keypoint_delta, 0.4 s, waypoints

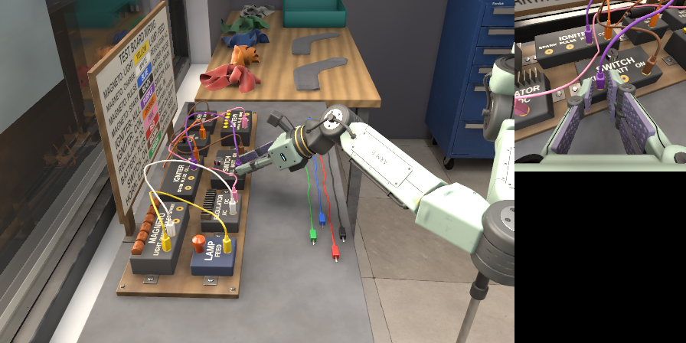R -32 529 887, -77 54 32, 39 1 92, 19. Base. Camera 594, -1 52 85, 100 2 0

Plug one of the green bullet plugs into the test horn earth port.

R500498500502502504499502496 B500500500
